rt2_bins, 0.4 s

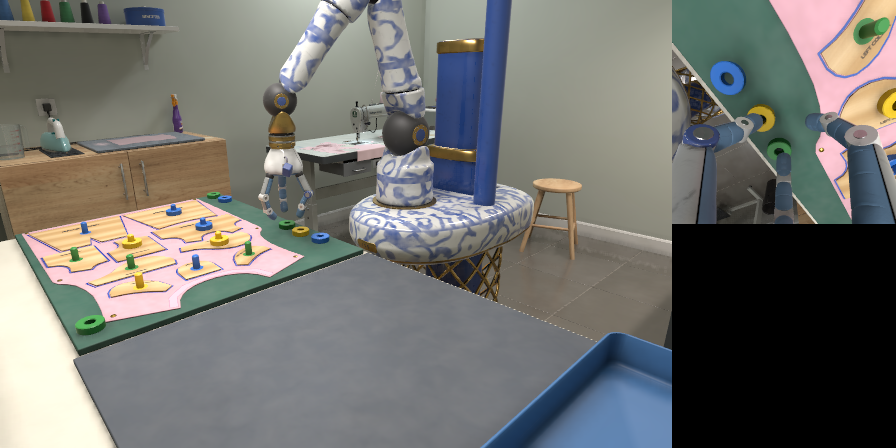R 334 -126 76, 1 -1 -100, 53 -85 1, 53, tips 0 -35 147, 30 17 147, -30 17 147. Base. Camera 910 747 386, -61 -73 -32, -76 65 -3

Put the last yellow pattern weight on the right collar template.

0 107 137 119 129 127 124 160 128 128 128 128 128 128 128 128 128 128 128 128
